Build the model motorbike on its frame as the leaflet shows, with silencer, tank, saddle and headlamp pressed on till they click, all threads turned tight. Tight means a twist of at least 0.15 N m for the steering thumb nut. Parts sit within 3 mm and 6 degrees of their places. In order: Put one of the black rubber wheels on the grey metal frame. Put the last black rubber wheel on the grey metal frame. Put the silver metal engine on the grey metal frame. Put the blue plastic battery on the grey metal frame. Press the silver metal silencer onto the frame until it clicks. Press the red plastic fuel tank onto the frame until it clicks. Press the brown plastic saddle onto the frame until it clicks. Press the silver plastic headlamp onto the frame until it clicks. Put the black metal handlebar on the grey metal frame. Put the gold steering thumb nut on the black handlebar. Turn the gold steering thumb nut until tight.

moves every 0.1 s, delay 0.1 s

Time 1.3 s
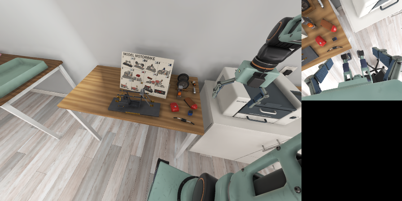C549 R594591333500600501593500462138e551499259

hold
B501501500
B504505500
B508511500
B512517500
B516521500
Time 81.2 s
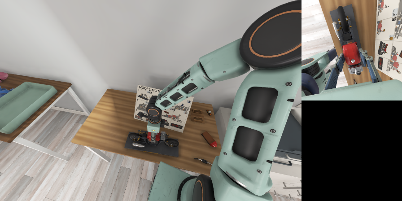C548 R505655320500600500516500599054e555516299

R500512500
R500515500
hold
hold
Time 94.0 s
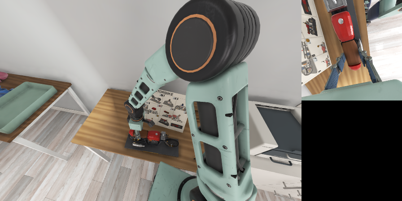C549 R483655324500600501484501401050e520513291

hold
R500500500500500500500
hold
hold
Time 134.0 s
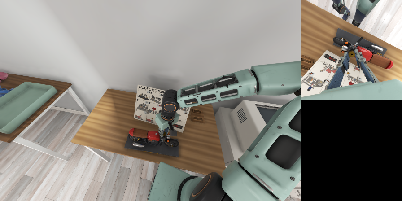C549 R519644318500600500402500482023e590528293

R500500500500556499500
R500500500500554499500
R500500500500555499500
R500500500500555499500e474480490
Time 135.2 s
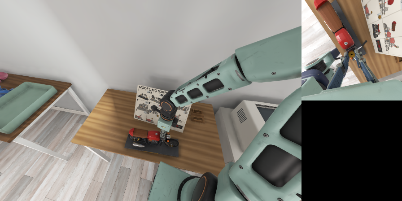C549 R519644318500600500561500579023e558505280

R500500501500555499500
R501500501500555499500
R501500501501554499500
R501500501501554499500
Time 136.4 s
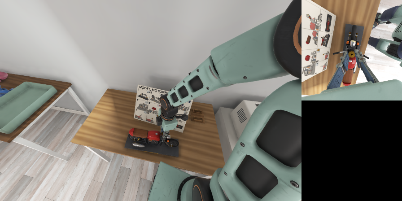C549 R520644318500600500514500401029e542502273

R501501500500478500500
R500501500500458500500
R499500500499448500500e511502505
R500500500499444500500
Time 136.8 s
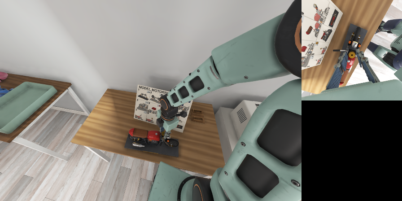C549 R520644318500600500563500423034e544502275

R500500500500444500500
R499500499500443501500
R499500500500444501500
R500500501500444500500e516504507
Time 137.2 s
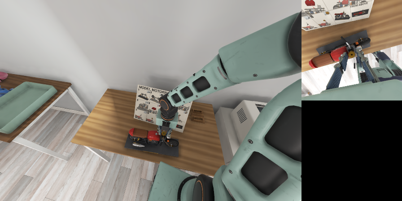C549 R519644318500600500600500497034e549503276

R500500500500443500500
R500500500499443500500
R500500499499443500500
R500500500500444501500
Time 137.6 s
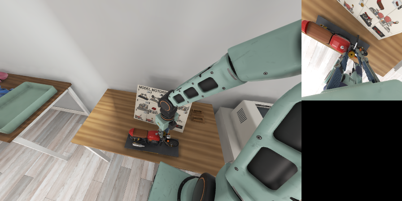C549 R519644318501600500567500574034e557505279

R500501499500444501500
R500500499500444500500e525511510
R499500500500444500500
R500500501500443500500
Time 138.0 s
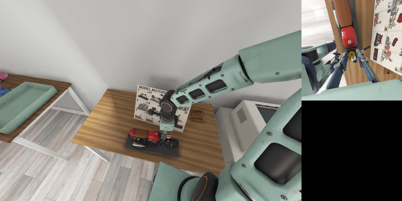C549 R519644318500600500488500599034e567509283

R500500500500443500500
R500500500499444500500
R500500500499444500500
R500500500500444501500
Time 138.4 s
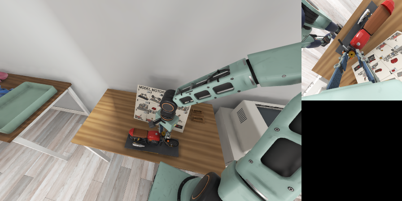C549 R519644318501600500417501555034e578517288

R500500499500444501500e528524511
R501501499500443500500
R501501501500443500500
R500500500500443500500
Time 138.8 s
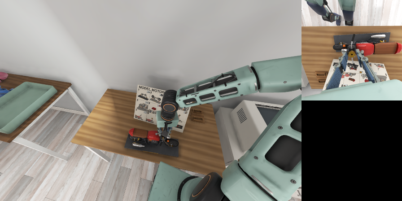C549 R520644318500600500404500473034e589527293

R500500500500445500484
R500500500500452500500e515522509
R500500501500464500500
R500500501500481500500
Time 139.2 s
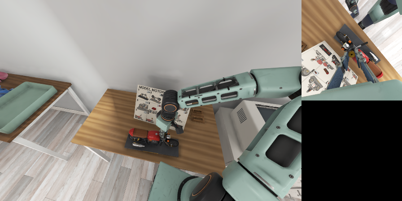C549 R520645318500600500447500415024e596536297

hold
R500500501500499500493
hold
hold
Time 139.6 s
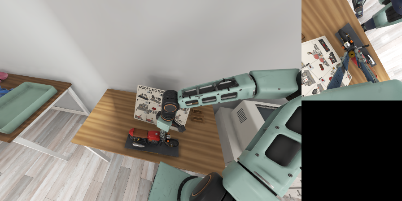C549 R520645318500600500450500414024e596537297

hold
R500500501500515500500
R500500501500531500500
R500500500500544500500
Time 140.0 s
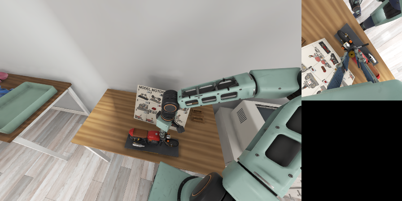C549 R520645318500600500426500433024e594534296

R500500500500552500500
R500500500500556500500e482478491
R500500500500557499500
R500500500500557499500
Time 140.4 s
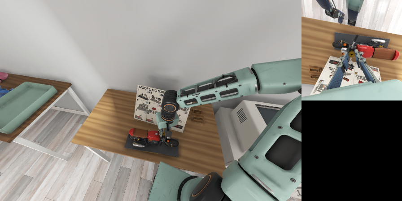C549 R519645318500600500400500500024e587525292

R500500500500557499500
R500500500500557499500
R500500500500556499500
R500500500500556499500e474483489
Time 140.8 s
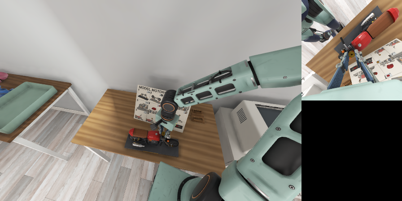C549 R519645318500600500434500575023e575515287

R500500500500557499500
R500500500500557499500
R500501500500556499500
R500501501500557499500
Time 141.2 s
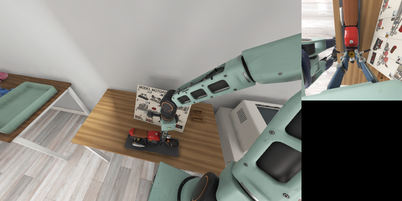C549 R519644318500600500514500599023e564508282

R500501501500557499500
R500500501500556499500e481493494
R500500501500557499500
R501500501501556499500
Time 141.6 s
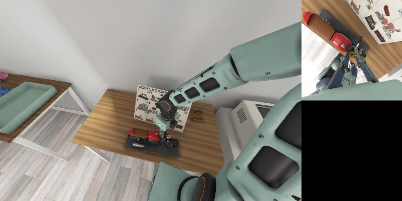C549 R519645318500600499584500554023e555505279

R501500501501557499500
R501500501501556499500
R501500501500556499500
R501500501500556499500
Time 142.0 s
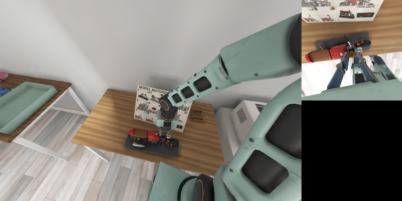C549 R519645318500600500596500472023e548503276

R501500500501557499500
R501500500501557499500e491499496
R501500500500554499500
R501500500500546499500
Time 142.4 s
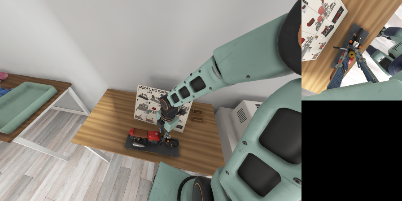C549 R519645318500600500542500409023e543502275

R501500500500534499510
R501500500500506499500
R501500500500478500500
R500501500499458500500
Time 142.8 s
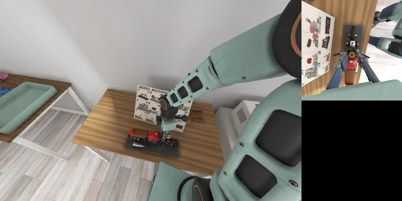C549 R520645318500600500538500408034e543502274

R500501500499447500500
R500500501500443500500
R500500500500443501500e513502503
R499500499500443501500
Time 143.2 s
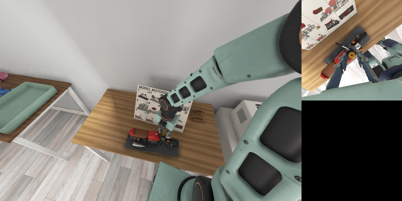C549 R520645318500600500595500468034e547503276

R500500500500443500500
R499500500500444500500
R499500500499443500500e519505508
R500500500499443500500
